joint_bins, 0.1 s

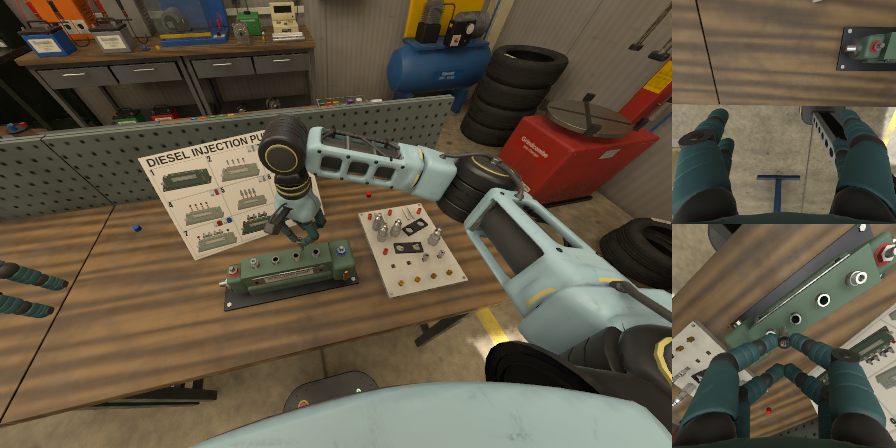R joints 80 18 -76 97 81 -103 22, 432 -8 187, -1 -1 -100, 58 82 -1, 9, tips 19 -12 130, 19 13 130, -19 6 128, -19 -6 128. L joints 119 97 -89 124 -75 116 -59, 316 399 306, 0 0 -100, 0 -100 0, 112, tips 19 66 131, 19 -66 131, -19 -66 131, -19 66 131. Torso joints 782. Base. Head -13 52. Camera 127 -14 595, 60 -14 -78, -22 -98 0

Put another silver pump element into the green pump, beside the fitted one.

129 118 127 118 127 129 125 0 128 128 128 128 128 128 128 128 128 128 128 128 128 128 128 128 128 128 128 255 128 128 128 128 128 128 128 128 128 128 128 128 128 128 128 128 128 128
